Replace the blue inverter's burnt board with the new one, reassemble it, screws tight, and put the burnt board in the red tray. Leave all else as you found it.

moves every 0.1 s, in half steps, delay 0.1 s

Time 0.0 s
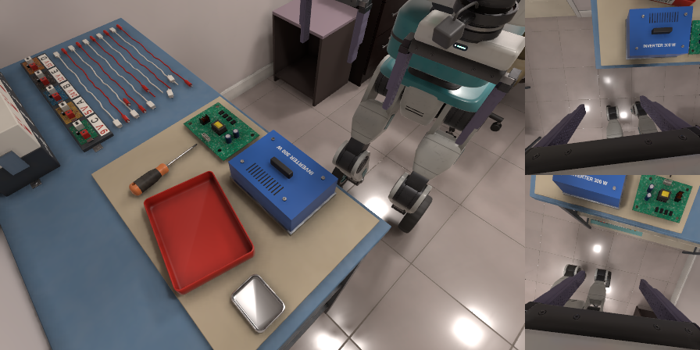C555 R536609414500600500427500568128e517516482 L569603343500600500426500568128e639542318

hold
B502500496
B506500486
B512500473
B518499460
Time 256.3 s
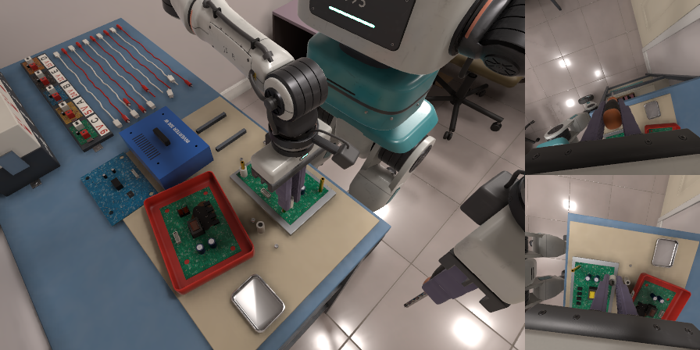C555 R509626320499600499425499434016e466555382 L549593269500600501414501448029e621539283

R567474558e505472502
R559490551e509486496
R546506541e508496494
R525512522
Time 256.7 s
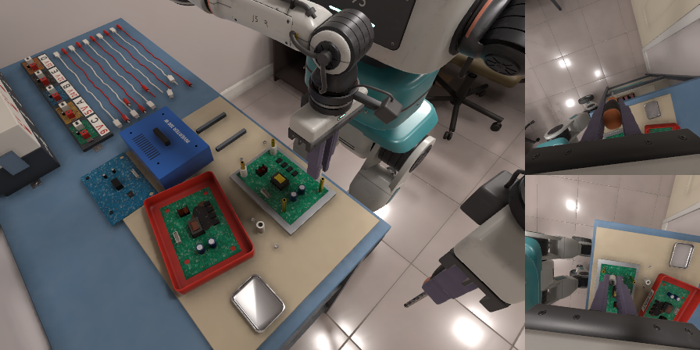C555 R523621332499600499425499434016e467550383 L549593269500600500414501448029e621538283

R508512508
R502510499
hold
R500502500
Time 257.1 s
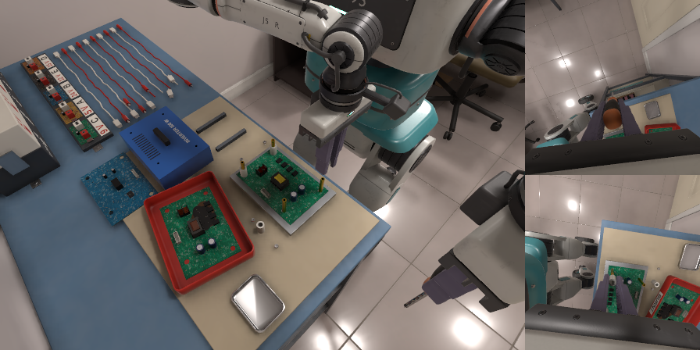C555 R526623335500600500425500434016e468551382 L549593269500600500414501448029e621538283

hold
hold
hold
R498508501
R497516503
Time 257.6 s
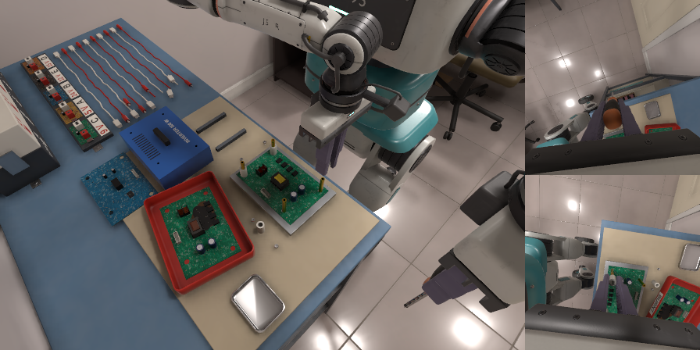C555 R526624335500600500425500434016e468551382 L549593269500600501414501448029e621538283

R499526503
R500532500
R500528500
R500518500
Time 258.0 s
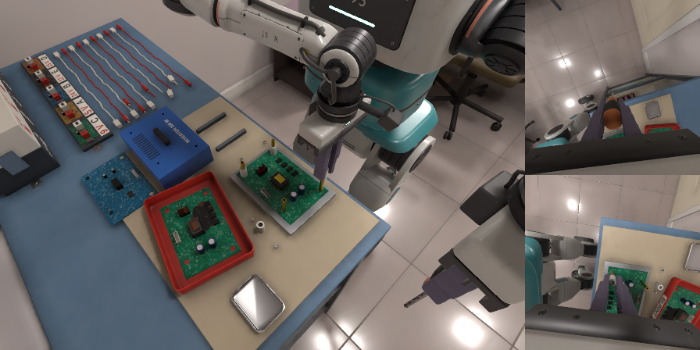C555 R526630335500600500425500434016e467554382 L549593269500600500414501448029e621538283

R500512500
R500508500
R500504500
hold
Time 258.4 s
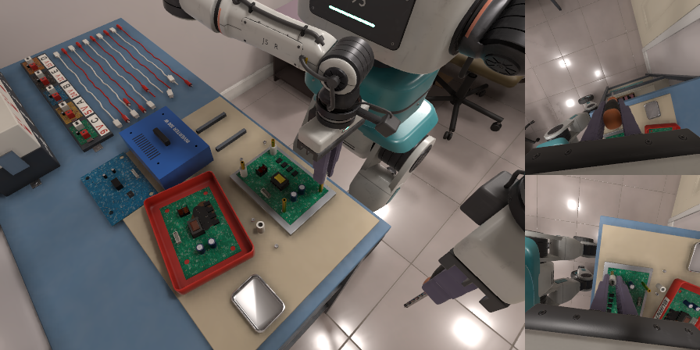C555 R526632335500600500425500434016e467555381 L549593269500600500414501448029e621538283

hold
R500512500
R500524500
R500538500
R500554500
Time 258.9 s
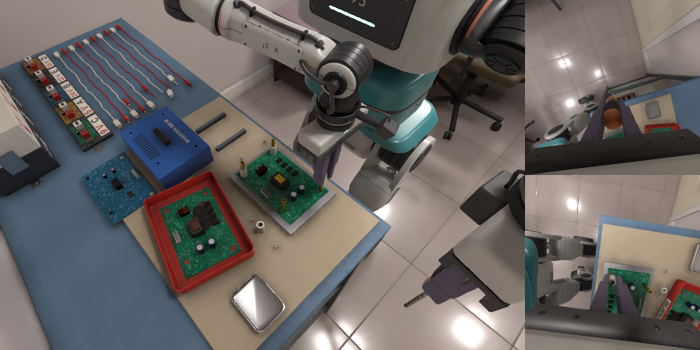C555 R526634335500600500425500434016e467556381 L549593269500600500414501448029e621538283

R500554500
R499530503502500499514
R498514501
hold
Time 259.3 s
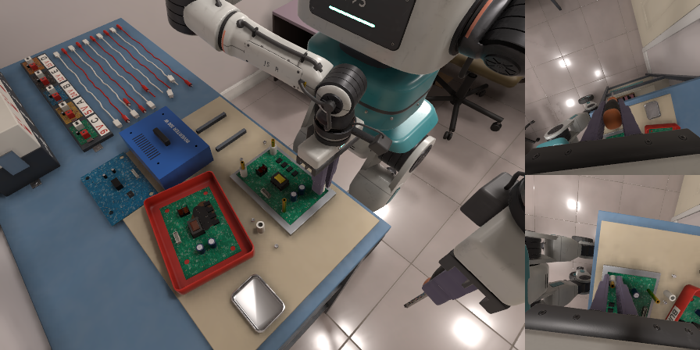C555 R526643335500600500425500434016e468562380 L549593269500600501414501448029e621539283

hold
hold
hold
R500484500
R500466500e501474502
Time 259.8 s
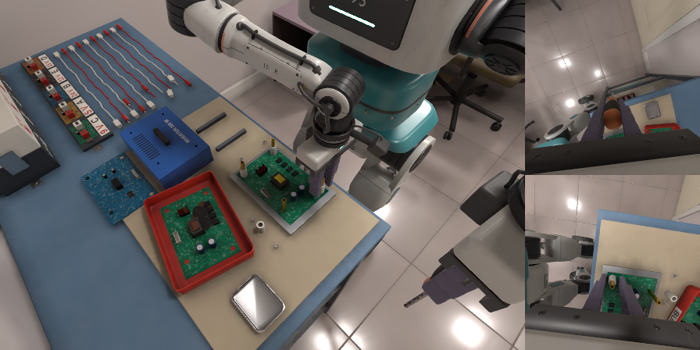C555 R526644335500600500425500434030e468562380 L549593269500600500414501448029e621538283

R500446500
R497432499
R477438486
R455458472
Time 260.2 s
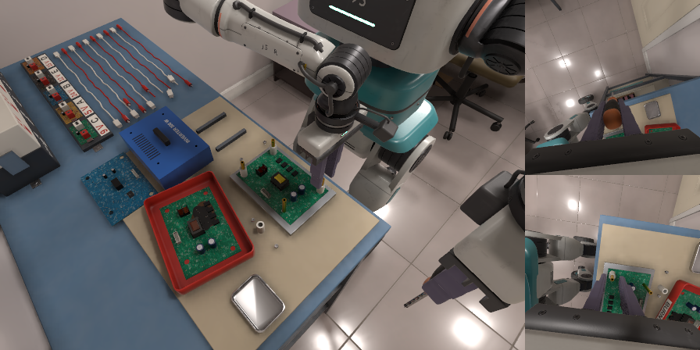C555 R526633335500600500425500434030e467555381 L549593269500600500414501448029e621538283

R437478460
R425492454
R422504451
R422514451e493508505
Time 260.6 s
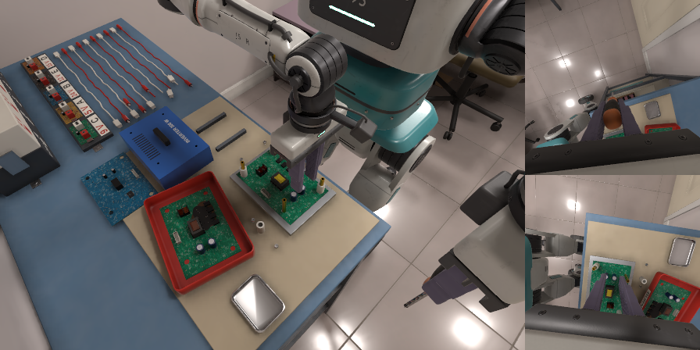C555 R513626327501600500425501434030e464555384 L549593269500600500414501448029e621538283

R425526454
R432536458
R449548468499500503500
R470552480
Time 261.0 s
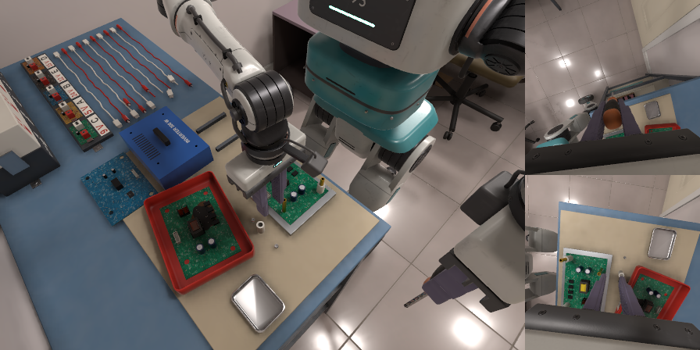C555 R496632317501600501425501434030e463559384 L549593269500600500414501448029e621538283

R487544490
R497534497
R500520500
hold
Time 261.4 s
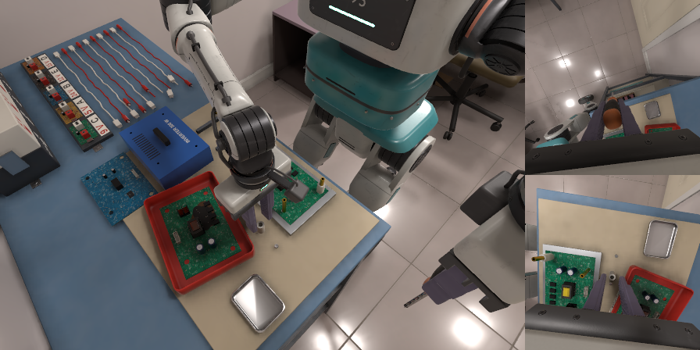C555 R492642314500600501425500434030e464564383 L549593269500600500414501448029e621538283

R500502500
hold
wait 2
R502506499
R502516499
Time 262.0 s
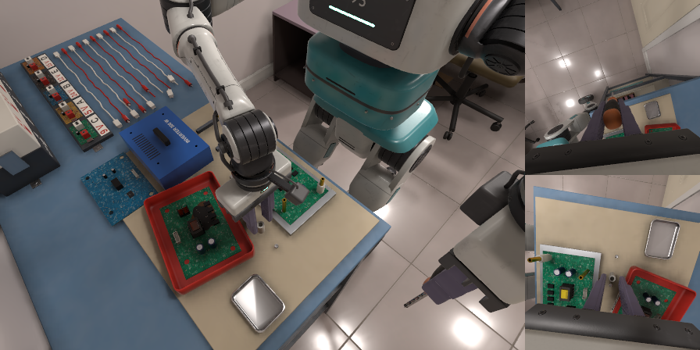C555 R492643314500600500425500434030e464565383 L549593269500600500414501448029e621538283

R500526500
R500528500e500506500
R500518500e501502502
R500506500
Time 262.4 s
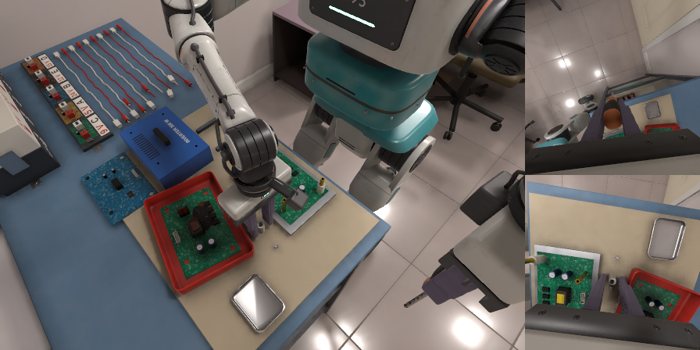C555 R492648314500600500425500434030e464567383 L549593269500600500414501448029e621539283

hold
R501500502499500498470
hold
R500500500
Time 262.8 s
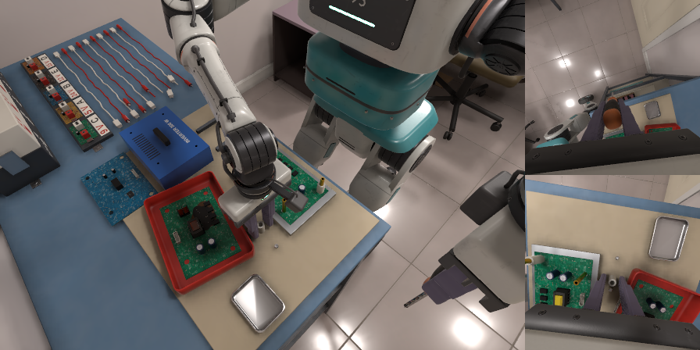C555 R492648314500600500425500434030e464568383 L549593269500600500414501448029e621538283

hold
hold
hold
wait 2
R500486500
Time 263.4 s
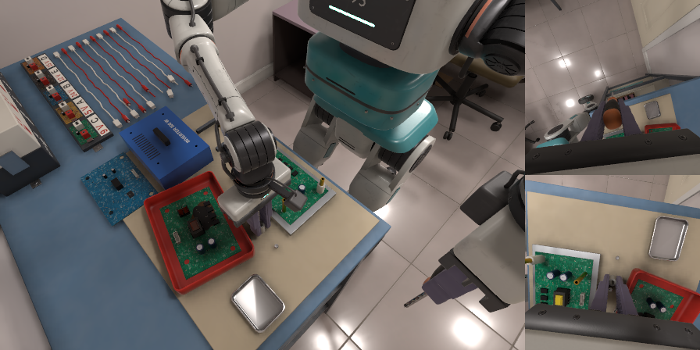C555 R492648314500600500425500434016e464568383 L549593269500600500414501448029e621538283

R503468501
R509442507
R522424515
R535414524e497450508
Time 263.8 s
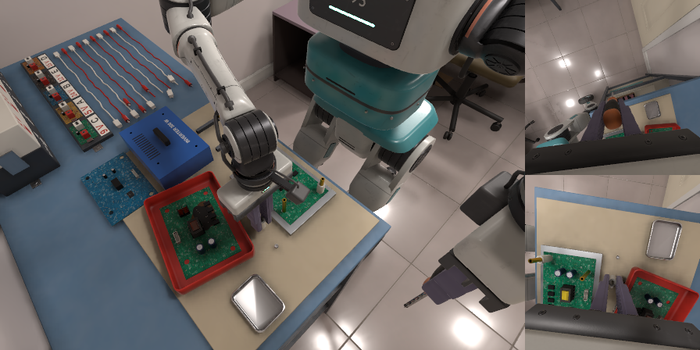C555 R493641315501600500425500434016e463564384 L549593269500600501414501448029e621538283

R544416531e501448506
R547436532e502458506
R541462528
R524488516
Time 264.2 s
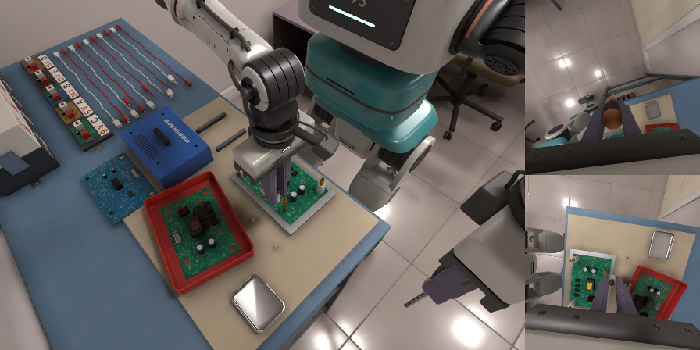C555 R501625320500600499425500434016e463553386 L549593269500600501414501448029e621538283

R509504505
R501508502
R500506500
hold
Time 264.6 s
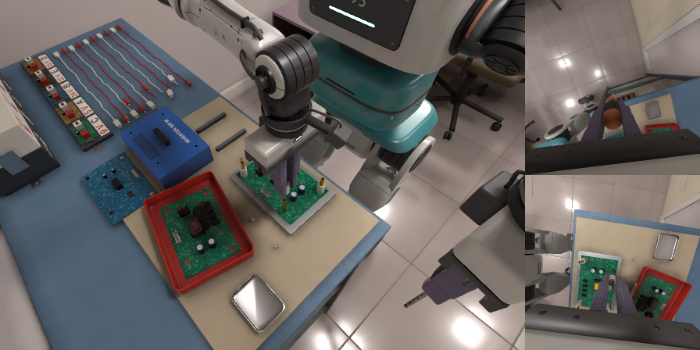C555 R505623323500600500425500434016e463553386 L549593269500600500414501448029e621538283

hold
hold
R497508499
R497516499501500502500
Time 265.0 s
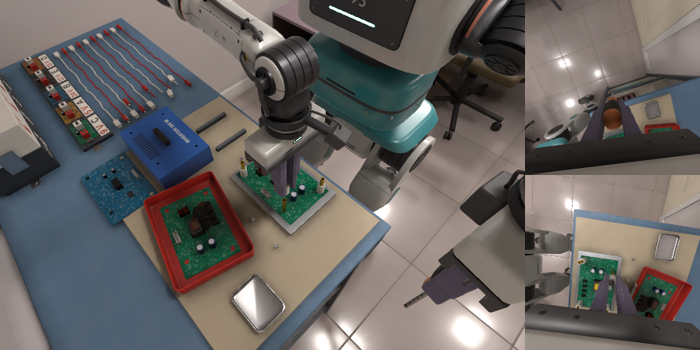C555 R505623323500600500425500434016e463553386 L549593269500600500414501448029e621538283

R499528498
R502536499
R500530500
R500518500
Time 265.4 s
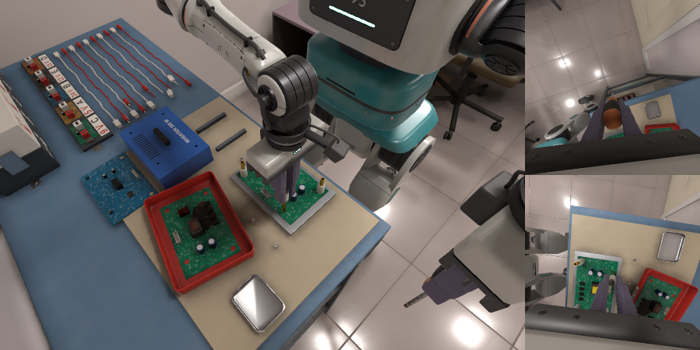C555 R505630323500600501425500434016e463556385 L549593269500600500414501448029e621539283

R500512500498500501500
R500508500
hold
hold
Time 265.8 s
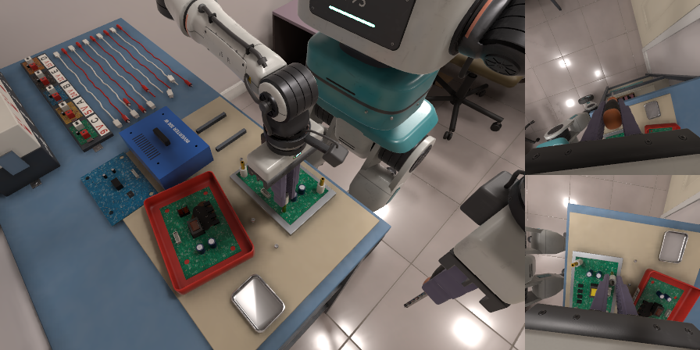C555 R505632323499600500425499434016e463558385 L549593269500600500414501448029e621539283

R500500500
hold
R500502500
R500512500
R501524502
R500536500
R500556500
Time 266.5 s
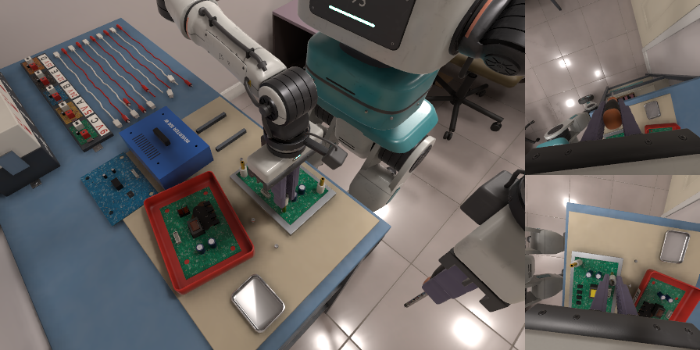C555 R505634323499600500425499434016e463559385 L549593269500600500414501448029e621538283

R499560503
R498530501500500500514
R498512501
hold
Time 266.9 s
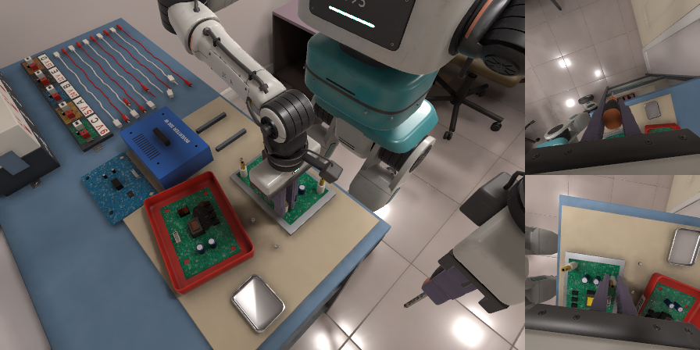C555 R505643323500600500425500434016e463564384 L549593269500600501414501448029e621539283

R500500500
R500500500
hold
R500500500
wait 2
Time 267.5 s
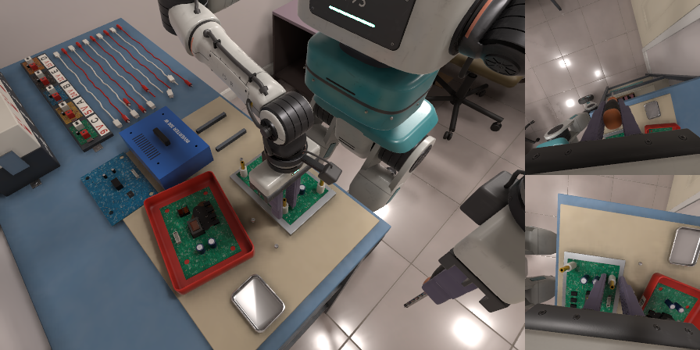C555 R505644323499600500425499434030e463564384 L549593269500600500414501448029e621538283

R500486500e502482499
R500466500e502476499
R502444499e501470502
R494432502500500500506
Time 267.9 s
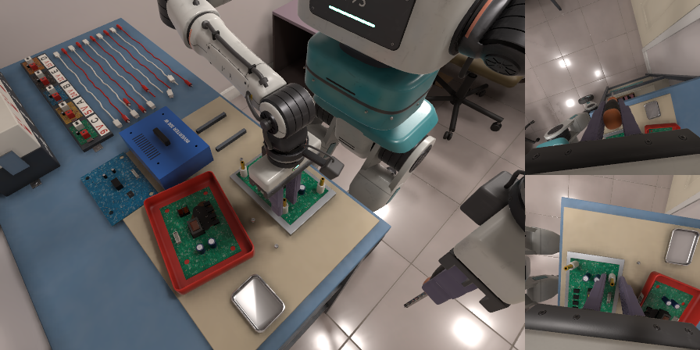C555 R505639323499600500425499434030e463561384 L549593269500600501414501448029e621538283

R466444508
R437466515
R415484520
R405494522
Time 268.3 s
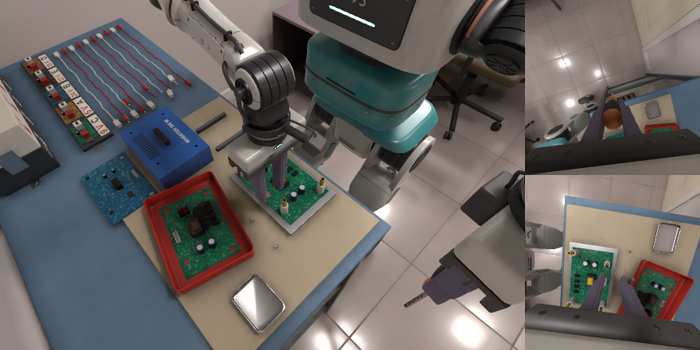C555 R495628325500600499425499434036e459556389 L549593269500600501414501448029e621538283

R403498523
R403500523e468498547
R401504523e472498545
R400504522
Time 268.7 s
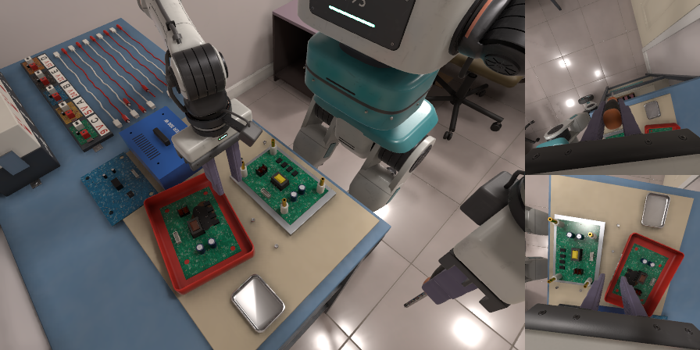C555 R476628330500600500425500434036e450556400 L549593269500600501414501448029e621539283

R400506522
R403508523
R403510523
R403510523
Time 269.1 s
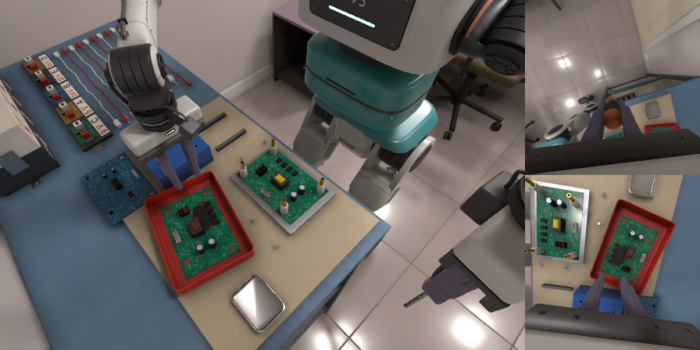C555 R451629336500600500425500434036e445558410 L549593269500600500414501448029e621539283

R403510523e491504519
R402512521e494506511
R402516521e496508506
R405520522
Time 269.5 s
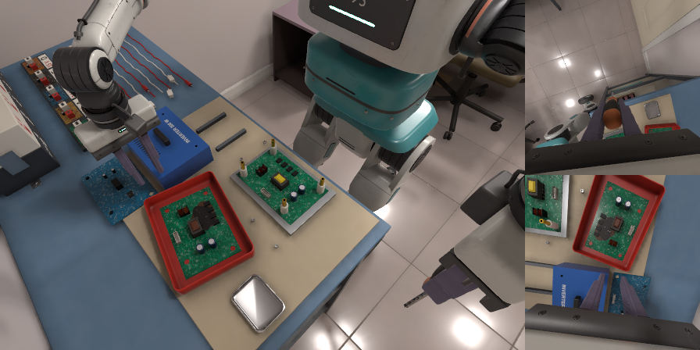C555 R430632341500600500425500434036e443560415 L549593269500600500414501448029e621538283

R405522522
R408526520
R424536516
R446538511
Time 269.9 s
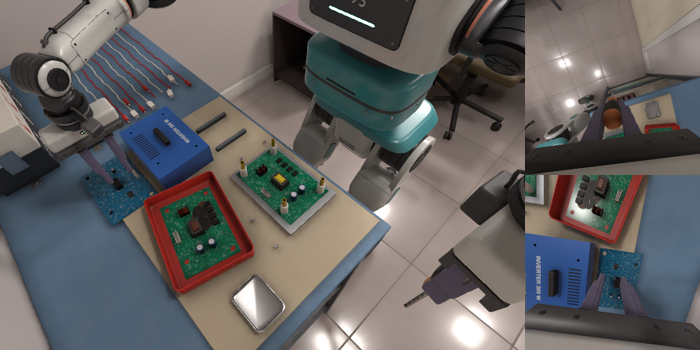C555 R409638346500600500425500434036e443564413 L549593269500600500414501448029e621539283

R472530506
R492518501
R499508498
R500504500
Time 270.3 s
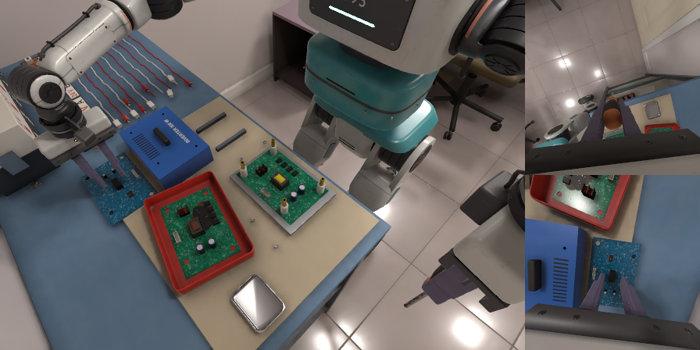C555 R404643347500600500425500434036e445569410 L549593269500600500414501448029e621539283

hold
hold
hold
R502508499
R502516499502500499500
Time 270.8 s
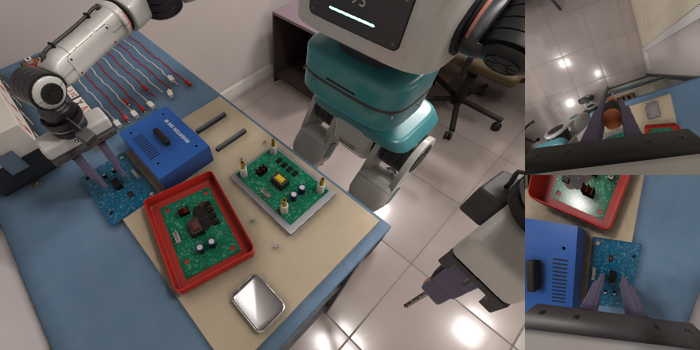C555 R404644347499600500425499434036e445569410 L549593269500600500414501448029e621539283

R502528499
R500534500
R500524500
R500508500
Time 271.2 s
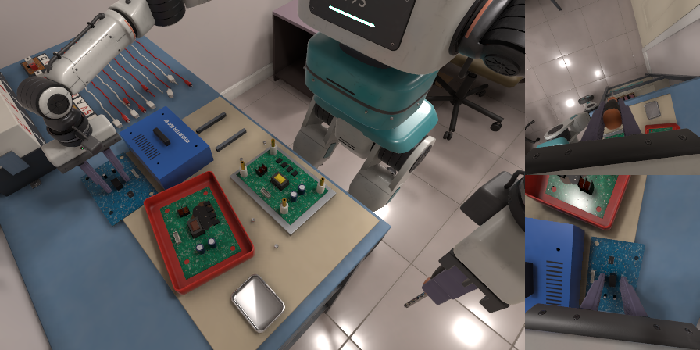C555 R404649347500600501425500434036e446572408 L549593269500600500414501448029e621539283

hold
R500498500500500500464
hold
hold
hold
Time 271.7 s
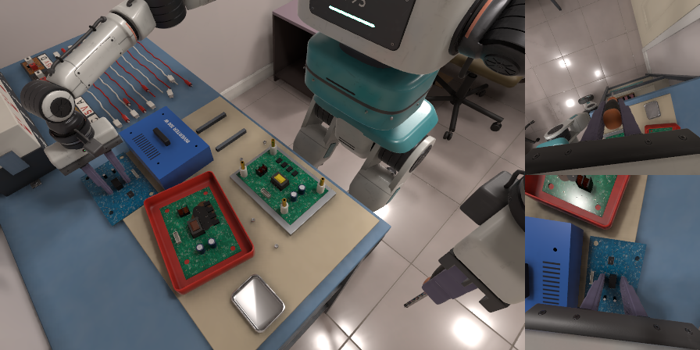C555 R404650347500600501425500434036e446572408 L549593269500600500414501448029e621539283

hold
hold
hold
hold
R500488500
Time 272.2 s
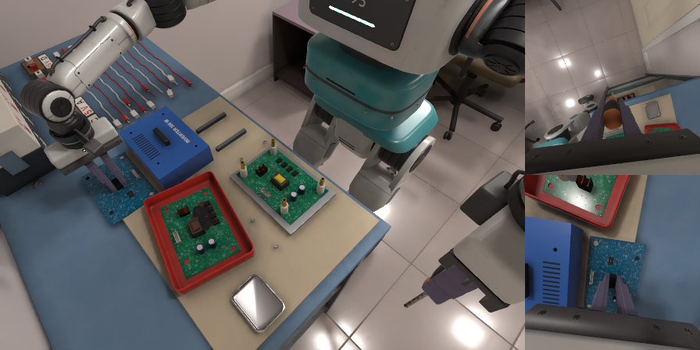C555 R404650347500600500425500434015e446572408 L549593269500600500414501448029e621539283

R500474500
R500454500
R500440500e496464506
R500434500
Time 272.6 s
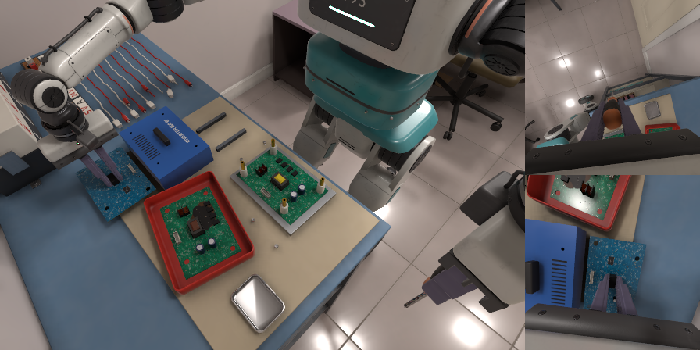C555 R404643347500600500425500434015e445570409 L549593269500600501414501448029e621539283

R506436499
R536448497
R568462496
R591476498
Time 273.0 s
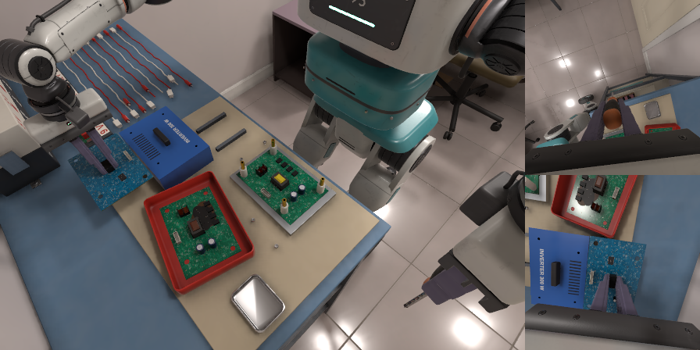C555 R409631346499600501425500434015e444562412 L549593269500600501414501448029e621538283

R603484497e491482534
R607488495e496480521
R609492496
R609494496
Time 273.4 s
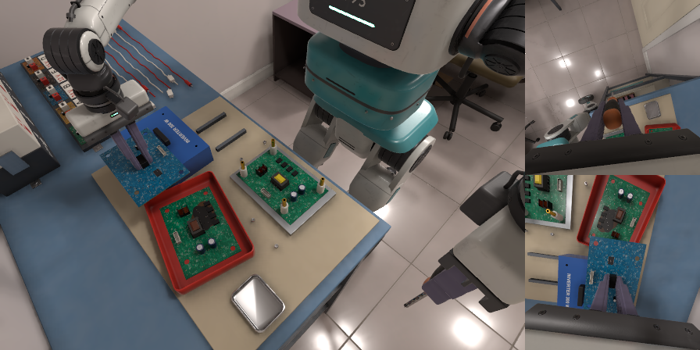C555 R432627345499600500425499434015e442558420 L549593269500600501414501448029e621539283

R609494494
R609496494
R609498494e508490479
R607498495e510490474
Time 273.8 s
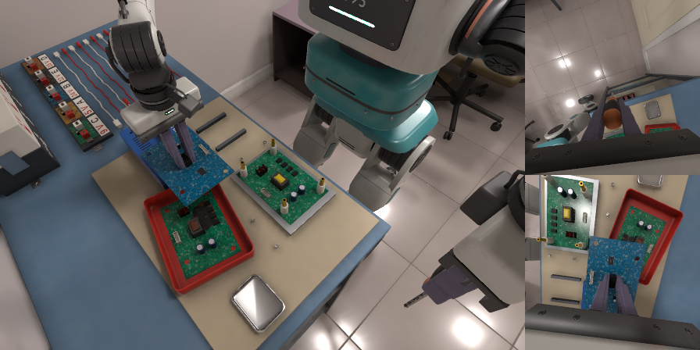C555 R456626344499600500425500434015e442557418 L549593269500600501414501448029e621539283

R608500497e512492468
R607502495e517492460
R607502495e520494456
R607504495e526496449
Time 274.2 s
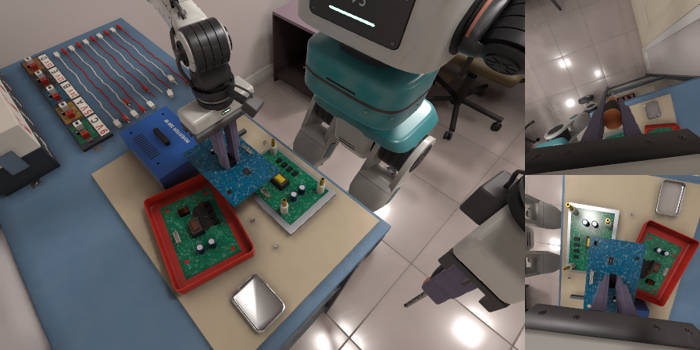C555 R480626343499600501425500434015e445554411 L549593269500600500414501448029e621538283

R605508496e530496448
R592514497
R573520497
R539520498
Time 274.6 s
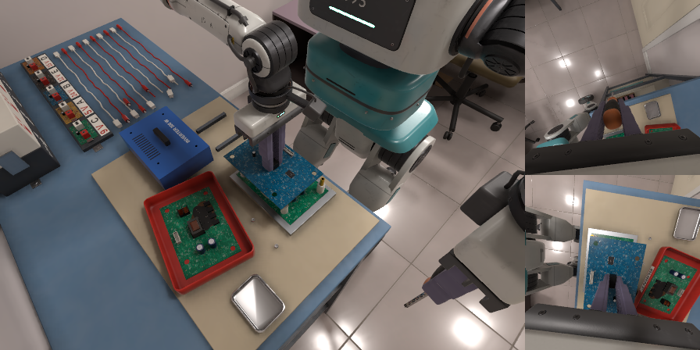C555 R502629342499600501425500434015e452554399 L549593269500600501414501448029e621539283

R511518500
R500512500
hold
R500500500
